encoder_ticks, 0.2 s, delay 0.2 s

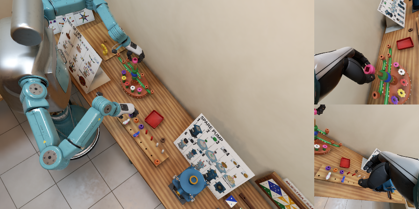R joints 67 78 -48 125 71 -76 38, 441 -330 368, 0 0 -100, 99 13 0, 34, tips 15 22 124, 21 71 125, 4 71 126. L joints 90 28 -89 99 54 -71 62, 539 58 290, 0 1 -100, -97 26 1, 30, tips 15 -23 124, 22 -69 125, 4 -67 125. Torso joints 372. Base. Camera 387 -848 1532, 16 43 -89, 98 -18 10
2806,2934,1502,3475,2859,1188,2482,34,15,22,124,21,71,125,4,71,126,3070,2362,1038,3178,2658,1243,2754,30,15,-23,124,22,-69,125,4,-67,125,372,0,0,2048

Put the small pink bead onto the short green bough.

2805,2934,1502,3475,2859,1189,2482,34,15,22,124,21,70,125,4,71,126,3055,2348,1033,3162,2641,1249,2764,15,16,-32,122,21,-63,124,5,-65,125,372,0,0,2048
